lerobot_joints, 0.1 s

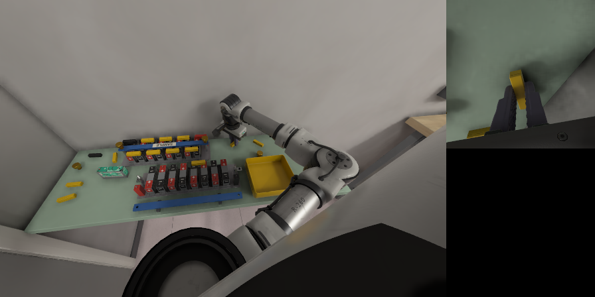R joints 86 90 -90 103 -99 90 -93, 663 -324 21, 5 -17 -99, 94 34 -1, 13. Torso joints 605. Base. Head -28 48. Camera 240 -37 545, 59 -31 -75, -47 -88 0
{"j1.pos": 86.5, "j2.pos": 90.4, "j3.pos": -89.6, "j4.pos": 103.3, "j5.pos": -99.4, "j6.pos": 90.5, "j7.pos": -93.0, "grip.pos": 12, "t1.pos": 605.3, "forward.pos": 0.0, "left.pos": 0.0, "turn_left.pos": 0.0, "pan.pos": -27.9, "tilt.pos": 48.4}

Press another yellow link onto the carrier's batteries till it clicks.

{"j1.pos": 87.0, "j2.pos": 92.7, "j3.pos": -87.0, "j4.pos": 105.0, "j5.pos": -96.5, "j6.pos": 92.8, "j7.pos": -90.6, "grip.pos": 0, "t1.pos": 605.4, "forward.pos": -0.1, "left.pos": 0.3, "turn_left.pos": 0.0, "pan.pos": -27.9, "tilt.pos": 48.4}
